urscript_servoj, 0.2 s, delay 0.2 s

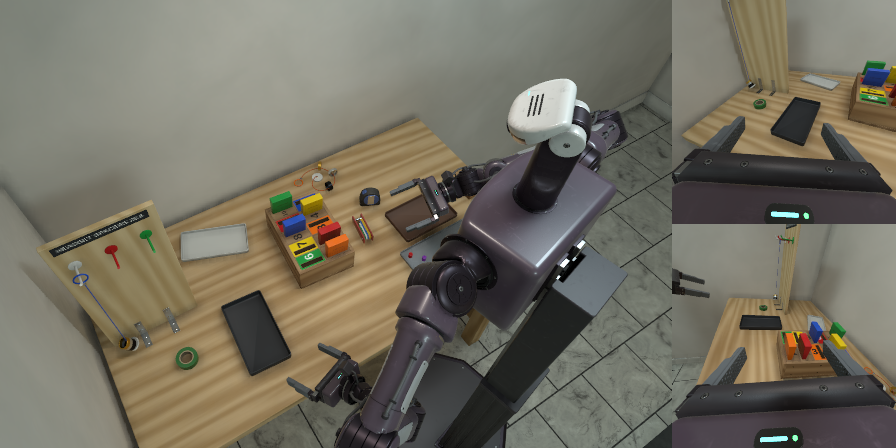R joints 4 72 -53 120 0 14 -152, 391 -96 280, 45 84 -30, 89 -40 21, 110. L joints -52 70 -43 114 78 -4 -135, 264 394 216, 93 17 -33, 13 -98 -14, 110. Torso joints 930. Base. Camera -109 692 1454, 41 -42 -81, -70 -71 1
servoj([0.0690, 1.2590, -0.9312, 2.1017, 0.0045, 0.2404, -2.6531]) # right
rq_move(0) # right
servoj([-0.9157, 1.2224, -0.7485, 1.9854, 1.3562, -0.0731, -2.3506]) # left
rq_move(0) # left
set_torso([0.930])
set_base([0.000, 0.000, 0.0000])

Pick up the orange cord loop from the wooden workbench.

servoj([0.0638, 1.2642, -0.9324, 2.1074, 0.0111, 0.2396, -2.6555]) # right
servoj([-0.9189, 1.2211, -0.7505, 1.9850, 1.3614, -0.0685, -2.3511]) # left
set_base([0.088, 0.072, 0.1940])
